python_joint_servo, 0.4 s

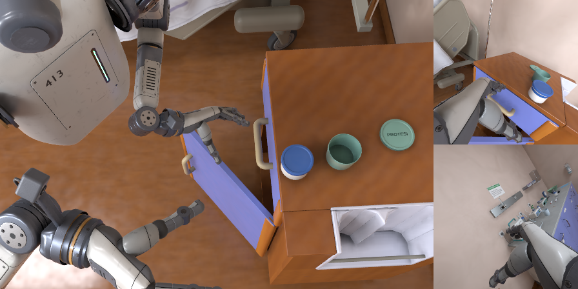R joints 58 48 -29 133 35 -63 116, 480 -72 1350, 50 85 -18, 86 -46 22, 96, tips 15 -12 123, 21 106 124, 4 106 125, -13 107 122, -28 104 102. L joints -25 21 -46 115 115 97 -14, 271 200 864, 78 12 -61, 13 -99 -3, 96, tips 15 12 123, 21 -104 125, 3 -107 126, -13 -107 122, -28 -104 102. Torso joints 661. Camera 556 -119 1882, -28 26 -92, 74 67 -3
right.servo_j([1.014, 0.831, -0.503, 2.313, 0.611, -1.106, 2.032])
right.gripper.move(0.096)
right.move_thumb(0.015, -0.012, 0.123)
right.move_index(0.021, 0.106, 0.124)
right.move_middle(0.004, 0.106, 0.125)
right.move_ring(-0.013, 0.107, 0.122)
right.move_little(-0.028, 0.104, 0.102)
left.servo_j([-0.443, 0.372, -0.807, 2.002, 2.008, 1.694, -0.238])
left.gripper.move(0.096)
left.move_thumb(0.015, 0.012, 0.123)
left.move_index(0.021, -0.104, 0.125)
left.move_middle(0.003, -0.107, 0.126)
left.move_ring(-0.013, -0.107, 0.122)
left.move_little(-0.028, -0.104, 0.102)
torso.move(0.661)

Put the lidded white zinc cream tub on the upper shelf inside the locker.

left.servo_j([-0.337, 0.461, -0.632, 2.196, 2.229, 1.691, -0.486])
left.move_thumb(0.016, 0.012, 0.123)
left.move_index(0.021, -0.105, 0.125)
left.move_middle(0.004, -0.107, 0.126)
left.move_ring(-0.013, -0.106, 0.122)
